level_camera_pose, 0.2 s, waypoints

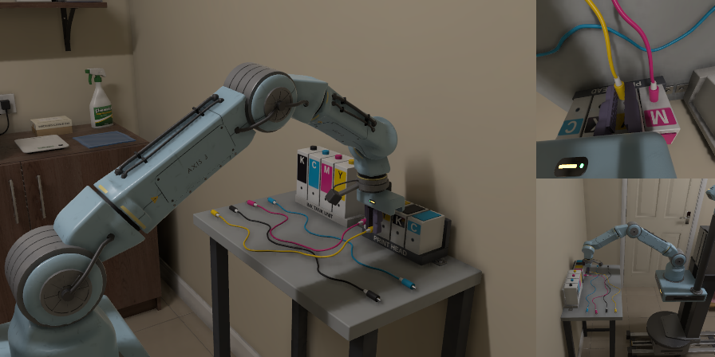R 227 467 1071, 7 100 4, -54 0 84, 11. Camera 525, 0 32 95, 100 0 0
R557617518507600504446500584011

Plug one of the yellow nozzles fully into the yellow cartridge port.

R560617520505600503446500584000
